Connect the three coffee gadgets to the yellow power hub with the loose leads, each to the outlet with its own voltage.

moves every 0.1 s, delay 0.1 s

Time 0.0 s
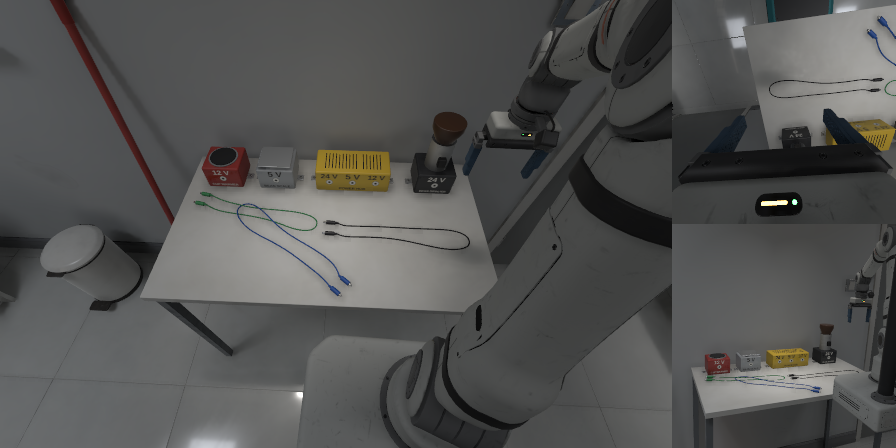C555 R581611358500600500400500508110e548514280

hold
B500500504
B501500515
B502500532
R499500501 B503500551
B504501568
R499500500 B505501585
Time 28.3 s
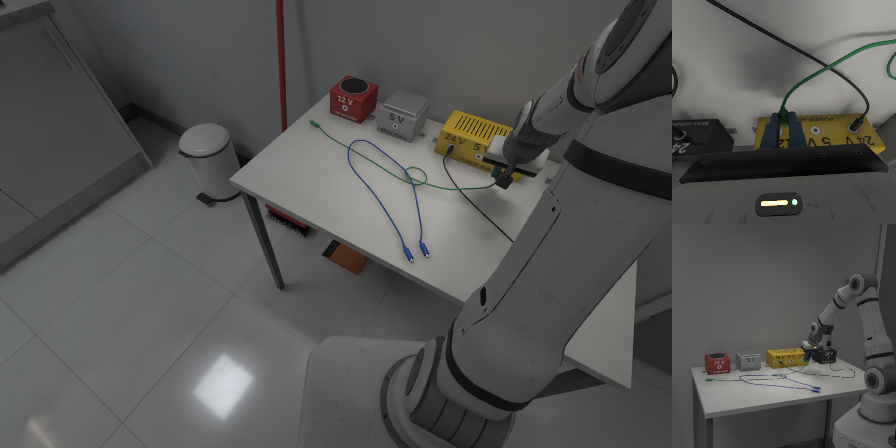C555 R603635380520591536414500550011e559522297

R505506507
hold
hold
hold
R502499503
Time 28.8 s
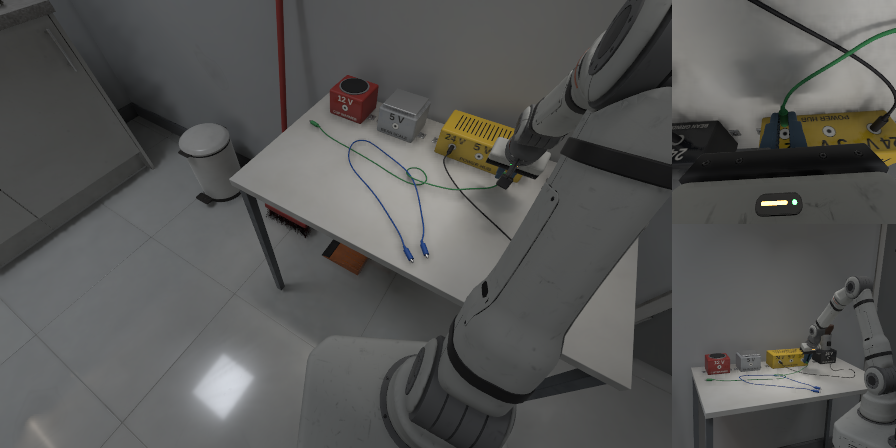C555 R605638382522591536415500552011e560523299

R505498506
R507498508
R507499509500501500500
R505500509
R504500508
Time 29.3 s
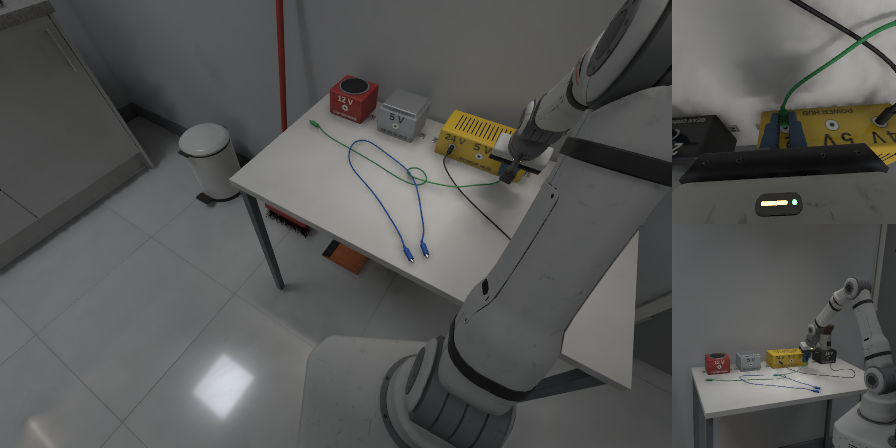C555 R608637386522591535415500553011e562525302

R504499507
R505499507
R506499509
R506499510
R506499509
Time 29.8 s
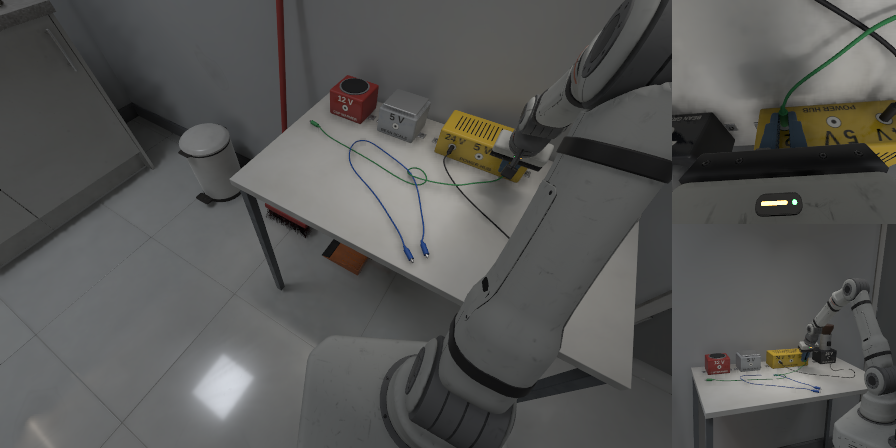C555 R610637389521592534415500553012e563526304

hold
hold
R502499503
R500499500
hold
hold
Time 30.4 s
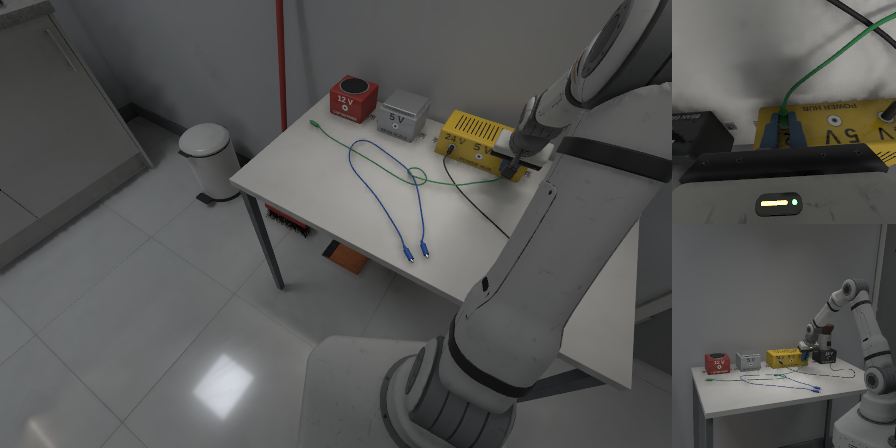C555 R609637388522591535415500553011e563526303

R500499499500500500516
hold
hold
hold
hold
hold
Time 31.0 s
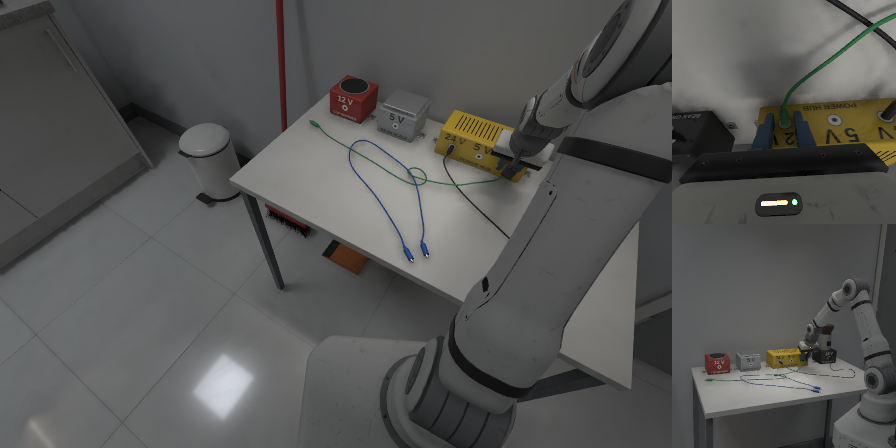C555 R609637388522591535415500553027e563526303

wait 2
R498493498500499500500
R495486496500497500500
R485476496500493500500
R473473501500490500500
R458481513500486500500
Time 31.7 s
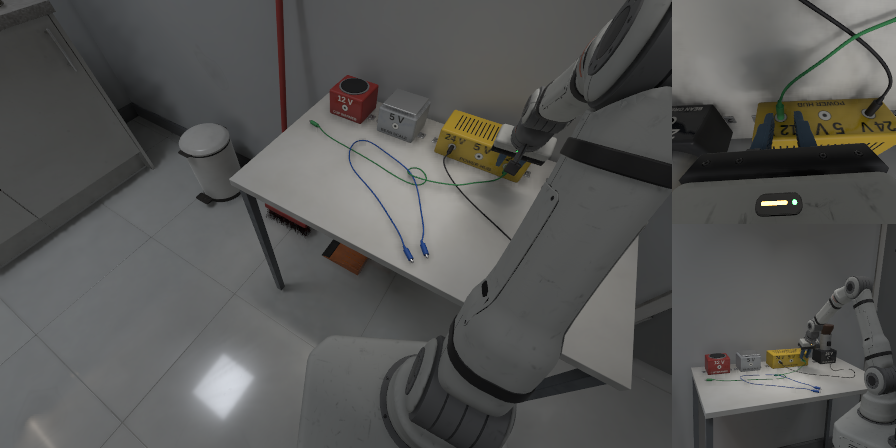C555 R604629387519591537411500545027e559522298

R447494524500483500500
R442502531500482500500
R440502531500482500500
R440501531500482501500
R440502532500482501500
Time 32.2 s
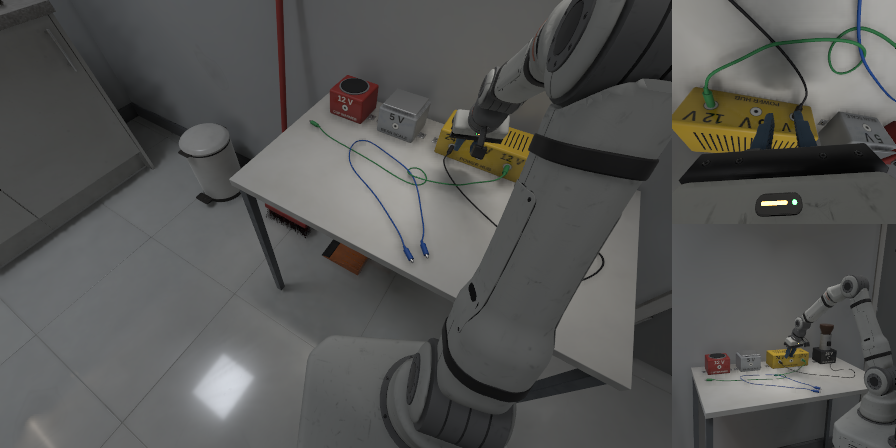C555 R575628401508591541401501517027e551523303

R441502532501482501500
R441502531501482501500
R441501531500482500500
R440501532500482500500
R440502531500482501500
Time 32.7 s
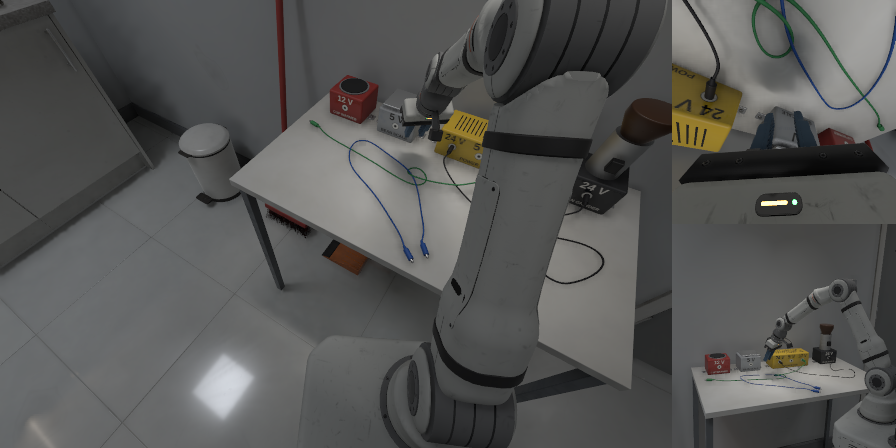C555 R545629417495591541401501485027e543528313

R441502531501481501500
R441502531501481501500
R440502531500482500500
R441503530500482500500
R441505530501482500500
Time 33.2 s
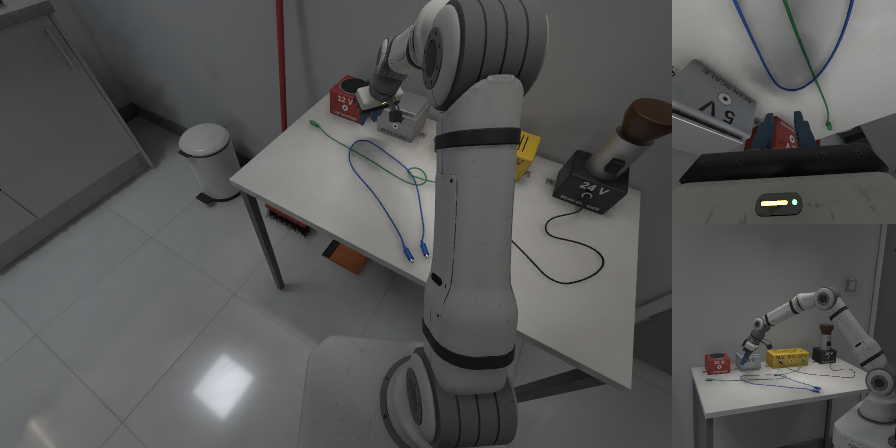C555 R514630433482591537411500454027e533539326

R442507530501483501500
R443510530500484501500
R448511527500485501500
R454511524501487501500
R466507517501491501500
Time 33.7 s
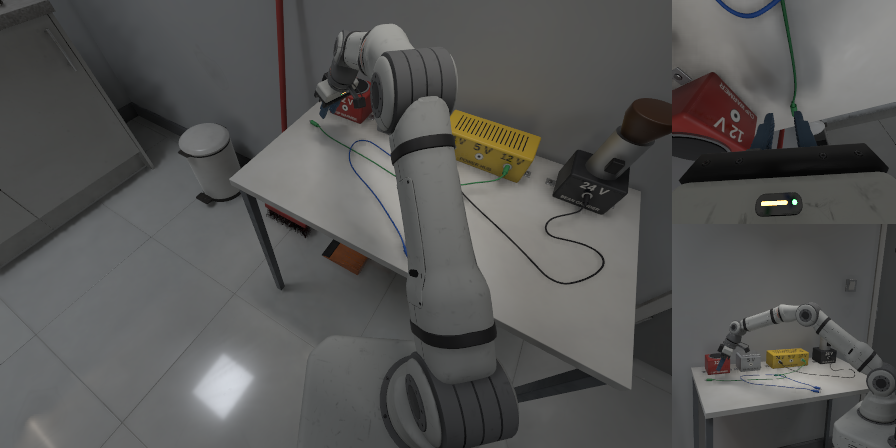C555 R487635447471591530427500432027e522558340

R479505511501494500500
R491501505
hold
hold
R500500500
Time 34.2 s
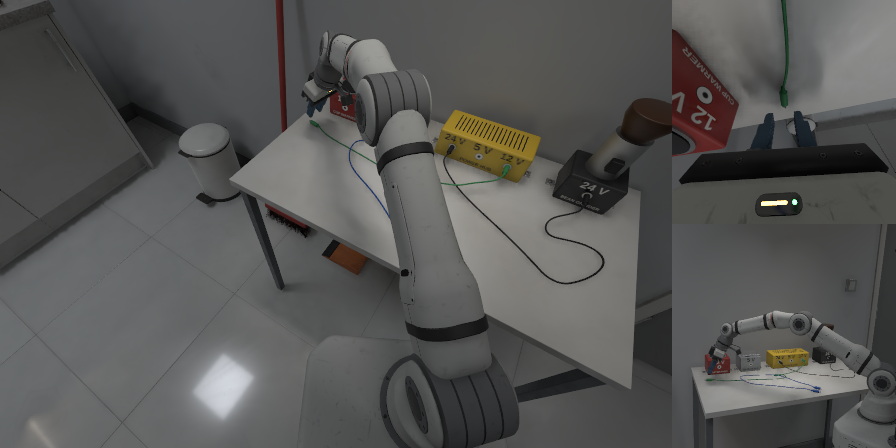C555 R481636450470591530431501428027e519564343

R500501500
R500505500
R500510499
R500517499
R500521499500500500493
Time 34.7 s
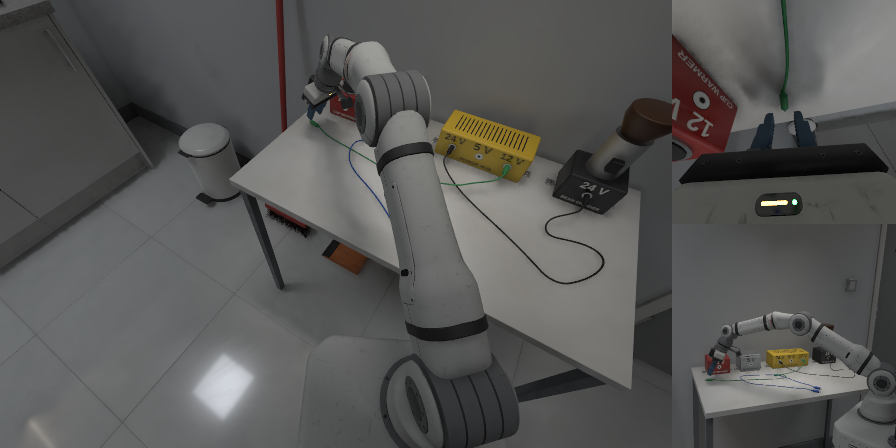C555 R481640449470591530431501428027e519565344

R500520499
R500514499
R500506499
hold
hold
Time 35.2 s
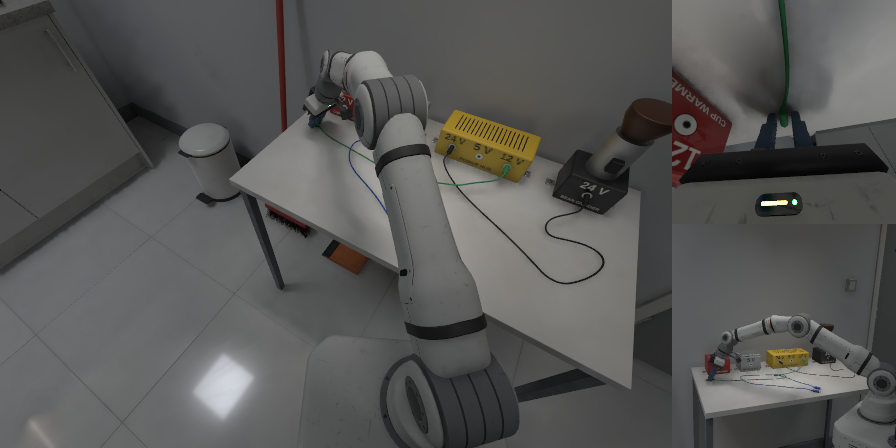C555 R481646449470591530431501428020e519566345

R500500500500500500479
hold
hold
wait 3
R500492500500502500500
R501483499500504500500
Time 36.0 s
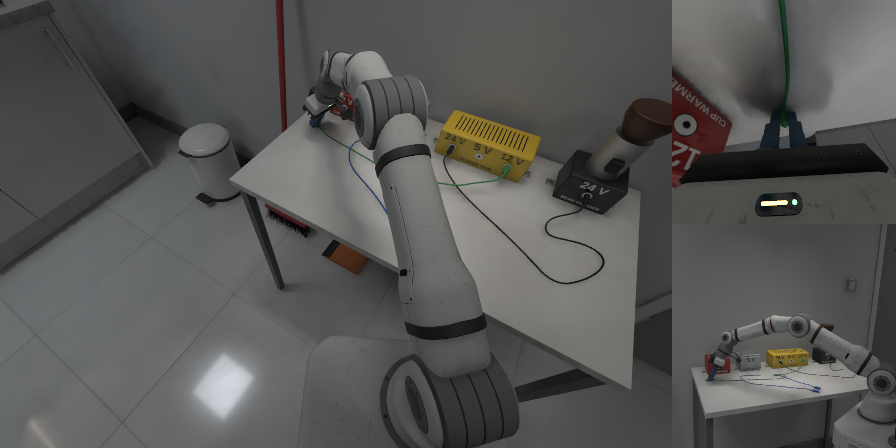C555 R481646449470591530431500428011e519566345

R505471497500509500500
R509466495500515500500
R510472495500524500500
R510484495500532500500
R511493495500537500500
